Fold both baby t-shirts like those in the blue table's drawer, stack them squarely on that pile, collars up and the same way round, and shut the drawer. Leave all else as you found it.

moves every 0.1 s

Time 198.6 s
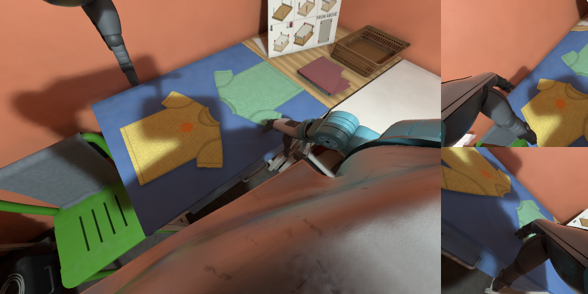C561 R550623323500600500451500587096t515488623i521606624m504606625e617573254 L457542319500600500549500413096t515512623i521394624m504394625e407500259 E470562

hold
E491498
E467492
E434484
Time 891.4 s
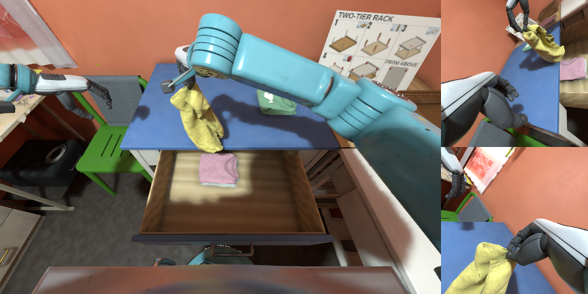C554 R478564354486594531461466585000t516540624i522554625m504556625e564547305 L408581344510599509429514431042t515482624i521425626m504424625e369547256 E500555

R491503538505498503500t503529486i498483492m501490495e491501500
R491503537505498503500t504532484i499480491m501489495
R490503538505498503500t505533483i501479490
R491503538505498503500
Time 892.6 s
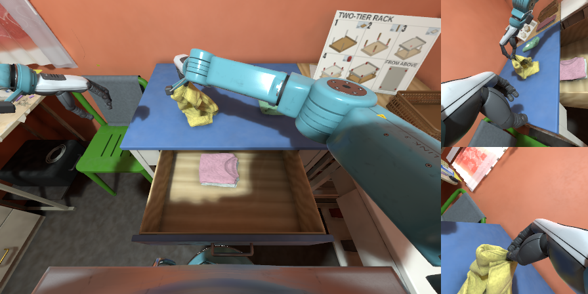C554 R468581381483591539463458583000t514541624i519554625m505555625e548547304 L408581344510599509429514431042t515482624i521425626m504424625e369547256 E500555

R500528478500503500500
R500529478500503500500t502516494
R500529478500503500500
R500528477500503500500
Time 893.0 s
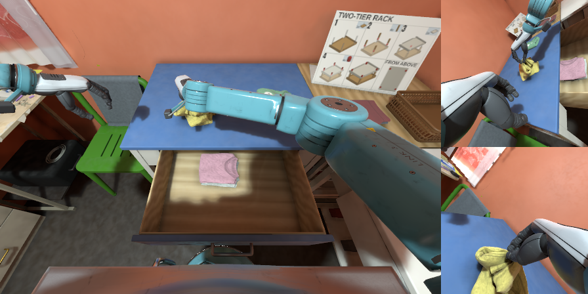C554 R468594371485591540468458585000t515540624i520554625m505555625e551556302 L408581344510599509429514431042t515482624i521425626m504424625e369547256 E500555

R500527476500503500500
R500526475
R500526474500502499500
R500526474
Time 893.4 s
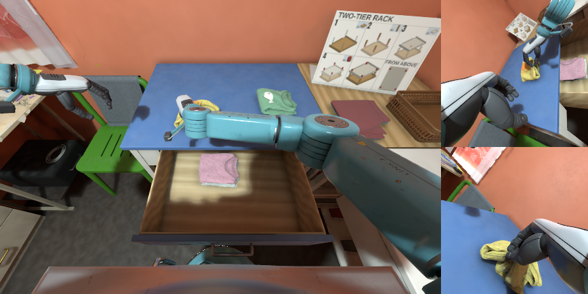C554 R468604362486591540470458586000t515540624i520554625m505555625e552564300 L408581344510599509429514431042t515482624i521425626m504424625e369547256 E500555

R499526474499501500500
R500525476499502500500i500491496
R500516483t501512496i500494497m500497498
R499507490498500499500t501504498i501499499m500499499
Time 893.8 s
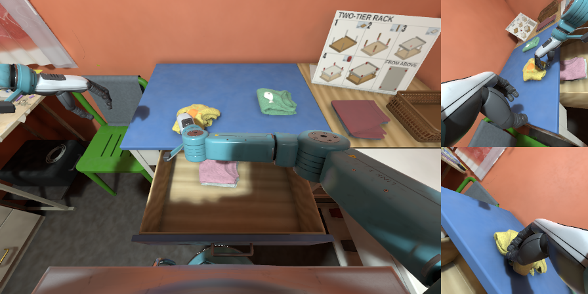C554 R468615351487591540473458587000t515540624i520554625m504555625e552571296 L408581344510599509429514431042t515482624i521425626m504424625e369547256 E500555

R500502495t500492500i501508501m500507500
R500501496497500499500t500496500i500503501m500502500
R500501497497500499500t500491500i500508500m500507500
R500500496t500497500i500502500m500502500
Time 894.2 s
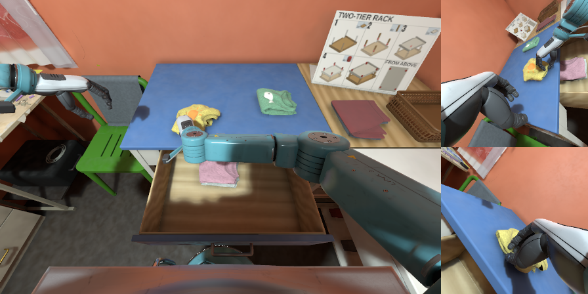C554 R468615349489592536472462588010t515534624i521560626m504560625e552571296 L408581344510599510429514431042t515482624i521425626m504424625e369547256 E500555

R502498490499500500500t500493500i500507500m500507500
R504496483t500489500i500510500m500510500e507499501
R505494479i500510500m500510500
R507493481t500499500i500501500m499500500
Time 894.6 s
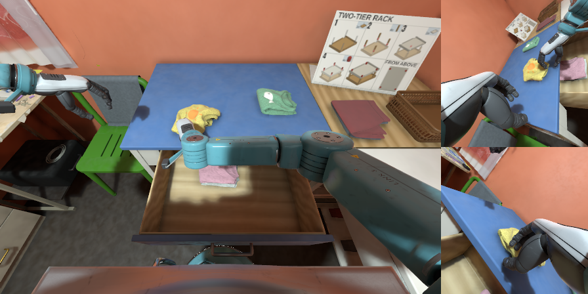C554 R469614343488593536472462588031t515524624i521570625m504570625e555571296 L408581344510599510429514431042t515482624i521425626m504424625e369547256 E500555

R516486490497500499500t500498500i500502500m500502500
R526478501495500498500t500497500i500503500m500503500
R532473507495500498500
R533472508495500498500e530479508
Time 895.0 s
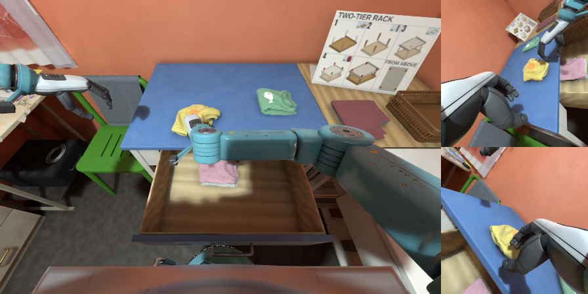C554 R477608341490594532471466590036t515522624i521572626m504572625e564568298 L408581344510599510429514431042t515482624i521425626m504424625e369547256 E500555

R533472507494500498500e529477507
R530474507494500498500
R519483504
hold
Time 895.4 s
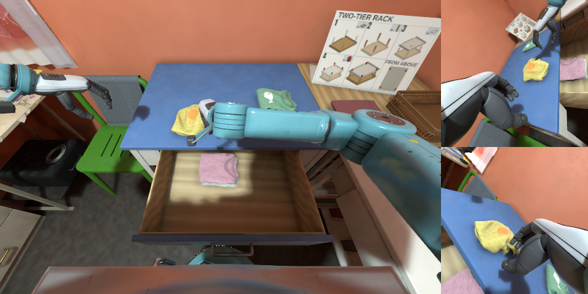C554 R489597343492596525471474592038t515520624i521574626m504574625e574560300 L408581344510599510429514431042t515482624i521425626m504424625e369547256 E500555

hold
hold
hold
hold
B500499499
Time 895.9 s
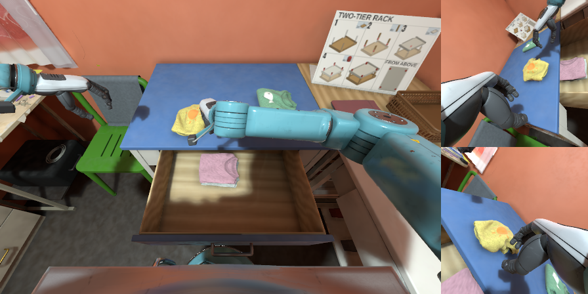C554 R490596343492597525470474592038t515520624i521574626m504574625e575560300 L408581344510599510429514431042t515482624i521425626m504424625e369547256 E500555

B500491491
B501476477
B501465467
B501463466
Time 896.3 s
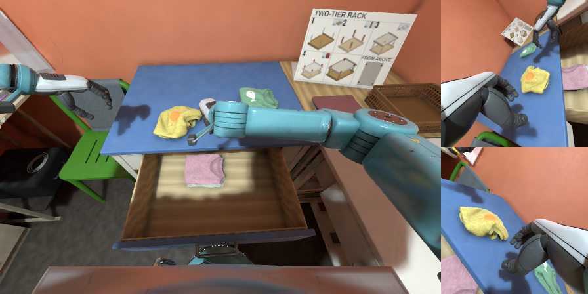C554 R490596343492597525471474592038t515520624i521574626m504574625e570560301 L408581344510599509429514431042t515482624i521424626m504424625e366547254 E500555

B501473475
hold
hold
hold
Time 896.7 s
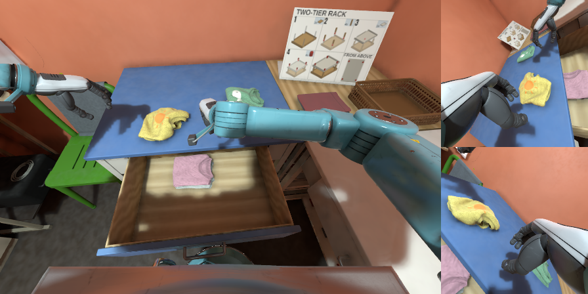C554 R490596343492597525470474592038t515520624i521574626m504574625e575560300 L408581344510599509429514431042t515482624i521424626m504424625e370547256 E500555

hold
hold
hold
hold
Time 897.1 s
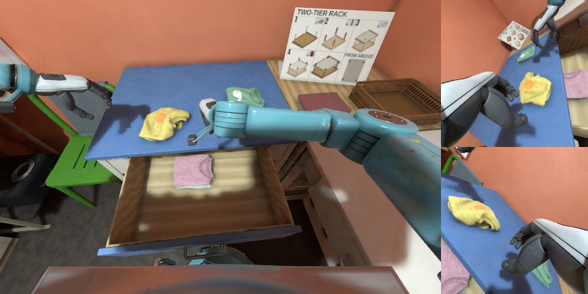C554 R490596343492597525470474592038t515520624i521574626m504574625e575560300 L408581344510599510429514431042t515482624i521424626m504424625e369547256 E500555

hold
hold
R499504500e496527492 L500504500e502510502
R499510500e488562480 L500511501e504526504
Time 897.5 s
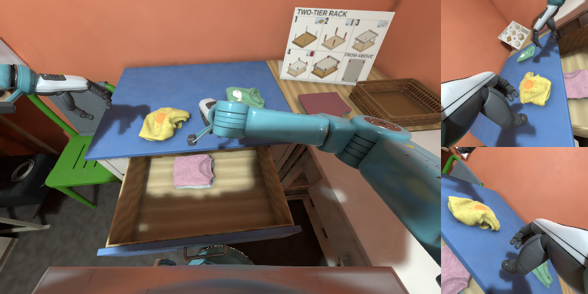C554 R490596343492597525470474592038t515520624i521574626m504574625e574563299 L408581344510599510429514431042t515482624i521424626m504424625e369548256 E500555

R500516500e479580472 L500516501e505536505
R501513501e473573468 L500512500e505534505
Re472553469 Le505524504
R501500499e481527479
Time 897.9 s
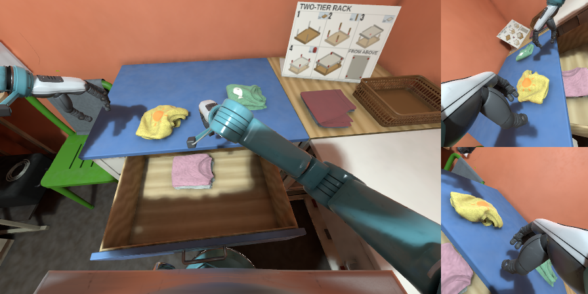C554 R490596341492597524470475592038t515520624i521574626m504574625e564586285 L408581342510599510429514431042t515482624i521424626m504424625e371556255 E500555

hold
hold
R500501501
hold
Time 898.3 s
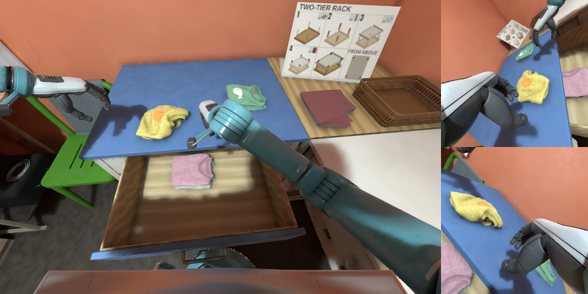C554 R490596341492597524470474592038t515520624i521574626m504574625e562589283 L408581342510599509429514431042t515482624i521424626m504424625e371557255 E500555

R506499504500499500500t500498500i500502500m500502500 L509501504500498499500t501499500i500501500m500501500
R517498511500497500500 L525502510500495498500
R526497517500495500500 L539503515500492498500
R529497519500495500500 L544504517500491497500
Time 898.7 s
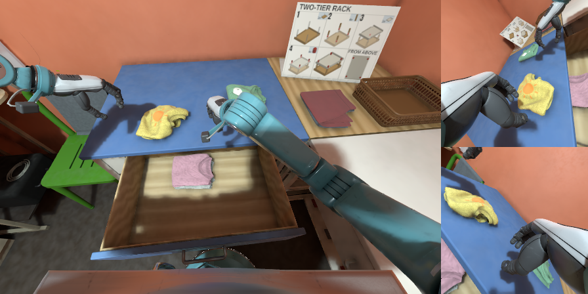C554 R497595346491597524466474590042t515519624i521575626m504576625e568588283 L419582346512599510436515425040t515481624i521425626m504425625e374560259 E500555

R529497518500495500500 L543504518500491497500
R528497518500494500500 L542504517500491497500
R529497518499494500500 L543503517500491497500
R529496519499495500500 L543504517500491496500
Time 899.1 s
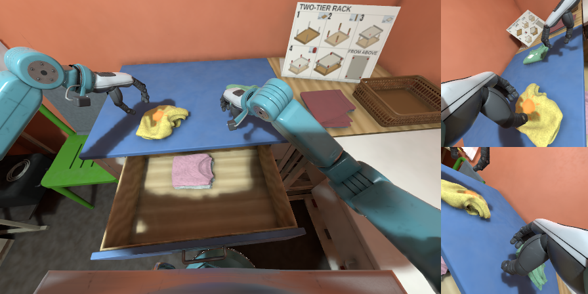C554 R509594353489597523459475588042t515519624i521575626m504576625e578585283 L437583353515598511447517417040t515481624i521425626m504425625e382565269 E500555

R529497519500495500500 L543504517500491496500
R528497518500495500500 L543503517500491497500
R528497518500495500500 L543504517500491497500
R528496518500495500500 L543504517500491497500
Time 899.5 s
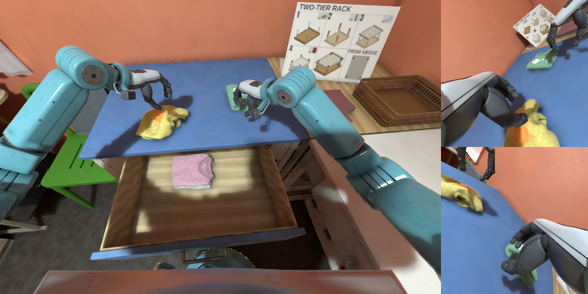C554 R521592361488597522452475584042t515519624i521575626m504576625e586580284 L455585360518598512459519411040t515481624i521425626m504425625e393570279 E500555

R529497518500494500500 L542504517500491497500
R529497518500495500500 L543503517501491497500
R526499518500495499500 L543506516501491497500
R519503516499496499500 L544509513500492498500
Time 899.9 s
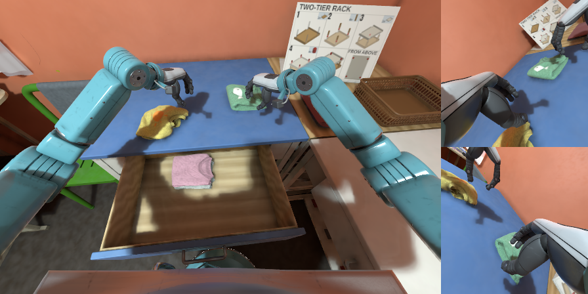C554 R531592367487597521446476581042t515519624i521575626m504576625e591576284 L471587366520597515470520407040t515481624i521425626m504425625e408573287 E500555

R516505515499497500500 L544511511500493498500
R514507514500497500500 L545512510501494498500
R515507514500497500500 L545512510501494498500
R514507514500497500500 L545512510501494498500
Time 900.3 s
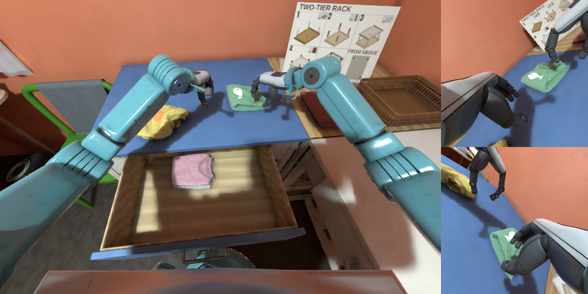C554 R538594374486597519442476578042t515519624i521575626m504576625e592574286 L492592371521596517480521404040t515481624i521425626m504425625e424576292 E500555

R514507514500496500500 L545512510501493498500
R514508514500496499500 L544513510500493498500
R515507514500497499500 L544512511500494498500
R515507514499497500500 L545512511501494498500e540487506
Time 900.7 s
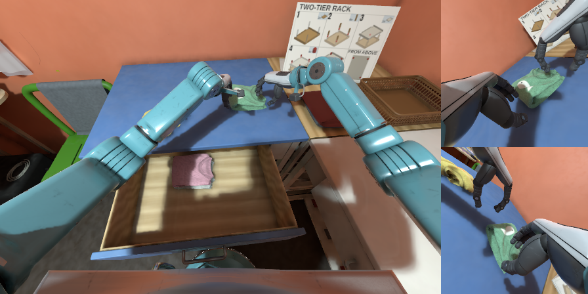C554 R544598380486597518438477575042t515519624i521575626m504576625e591571288 L510597376522596519490521403040t515481624i521425626m504425625e442575294 E500555

R512505511 L536509508501495498500e528485506
R506503506500499500500 L517505504e513491504
hold
hold
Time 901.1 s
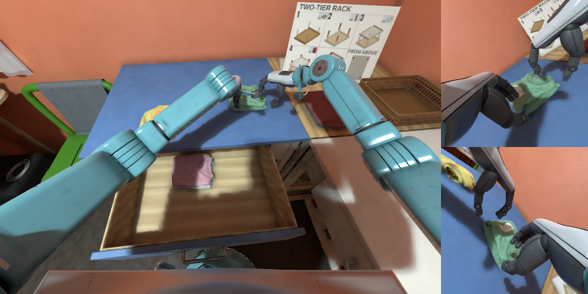C554 R546599382485597517437477574042t515519624i521575626m504576625e590569290 L517599377523595520494522403040t515481624i521425626m504425625e450571296 E500555

hold
hold
hold
R497506501500501500500 L500506504e500496502
R495512503500503500500 L499513508e500492504
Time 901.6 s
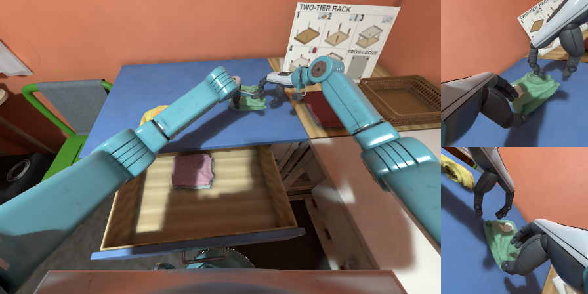C554 R546600382485597517438477575042t515519624i521575626m504576625e589570290 L517601378523595520493522403040t515481624i521425626m504425625e450570296 E500555

R494516504500504500500 L498516510e500491505
R494516503500503500500 L498515510e501492505
R496515501500502499500 L499513506e501495503
R499513501 L500512502e501498501
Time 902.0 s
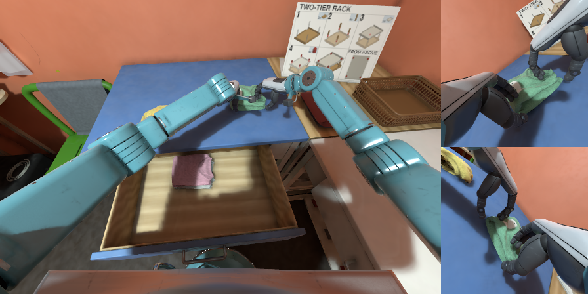C554 R544606383487597518441478577042t515519624i521575626m504576625e587572289 L517606381523595520493522403040t515481624i521425626m504425625e450567298 E500555

R500511500 L500512500e500499500
R500512500 L500512500e501500500
R500512500 L500512500e501500500
R500511500t500501500i500499500 L500511500i500502500e501500500
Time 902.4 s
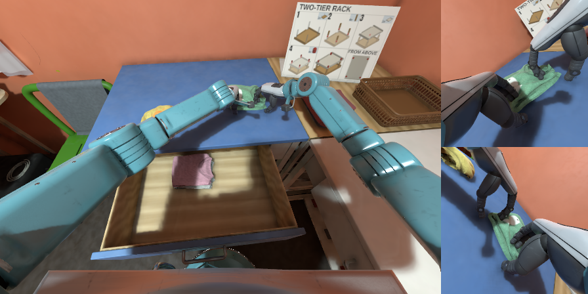C554 R544611383487598518441478577042t515519624i521575626m504576625e586574289 L517611381523595520494522403040t515481624i521425626m504425625e450567298 E500555

R499507501i500498500m500498500 L500507501t500496500i500504499m500501500e501498501
R498504502t500503500i500497500m500497500 L500505502t500491499i500507499m500503500e502496502
R497504504t501504500m500499500 L500505504t501483497i500511498m500506499e503496503
R497505504t501512498i500493498m500497499 L500505505t502480495i500512497m500507498e503496502
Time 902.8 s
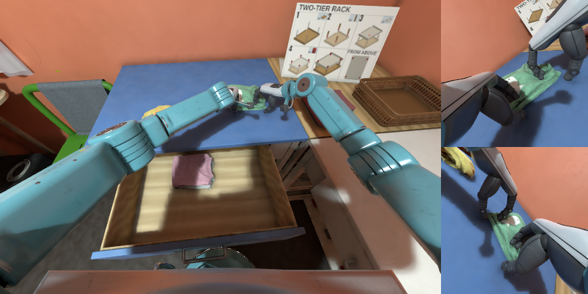C554 R543612384487598518441478577040t515518624i521573626m504574625e584574290 L517612382523595520493522403028t516473623i521432625m504428625e451566299 E500555

R497505504t502523495i499487497m500494498 L501503504t502480494i500514496m500509498e503495502
R497505503t502526494i499486497m500493498 L501502503t500491498i500508498m500506499e503495502
R497502504t503525492i499485496m500491498 L500502503t498514505i500492503m500498502e503495502
R498501503t501513496i500490497m500492499 L500502502t498512505i500493503m500497502e503495501
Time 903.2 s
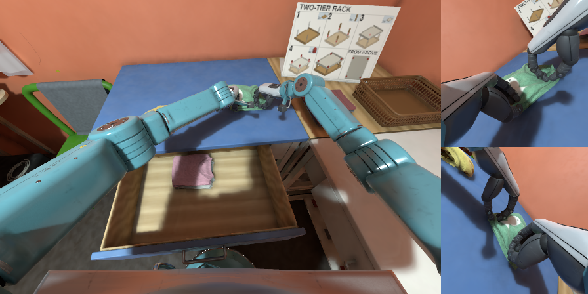C554 R542613386487597518441478577000t517547618i520556622m504565623e583573291 L517613384523595520493523403014t516465623i521437624m504434624e452563299 E500555

R498501503t500504499i500495499 L500502503t499504502i500499501m500500501e504495501
R498501503t500500501m500496500 L500503503t501492498i500507499m500502501e504495501
R498501503t500499502i500497500 L500504503t501490497i500508498m500503500e504496501
R498502503t500499502m500498501 L500503503t501490497i500507498m500502500e504496502
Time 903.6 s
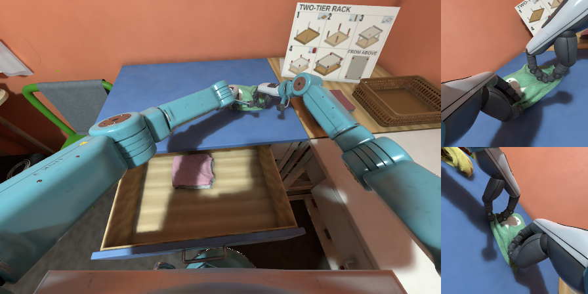C554 R541613387487597518441478577000t517545620i520556623m504560623e581572292 L517613385523595521494523403007t516461622i521441624m504438623e453561300 E500555

R498502503t500499501 L500503503t500491497i500506498m500502500
R498502503t499497501i500499500 L500504503t500494498
Rt499495502i500501501
Rt499494503m500502502 L500503501t500497499i499503499m500499501
Rt499494502i501503501m500503502 Lt500498500i499502500
